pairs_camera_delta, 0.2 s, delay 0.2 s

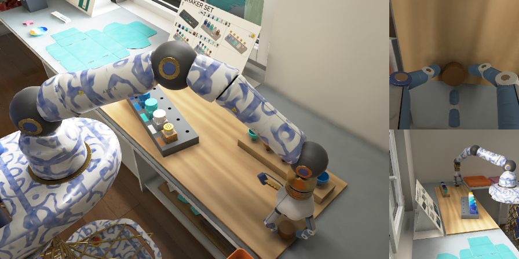R 235 242 827, 3 72 69, 95 -23 20, 53, tips 0 -34 147, 30 18 146, -29 17 146. Base. Camera 798, -2 -72 -69

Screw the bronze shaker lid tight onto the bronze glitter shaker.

position x=-1 y=+6 z=+5 grip=-1 thumb thumb_x=+0 thumb_y=+1 thumb_z=-1 index index_x=+0 index_y=+0 index_z=+0 middle middle_x=+0 middle_y=+0 middle_z=+0 | base forward=+0 left=+0 turn_left=+0.0
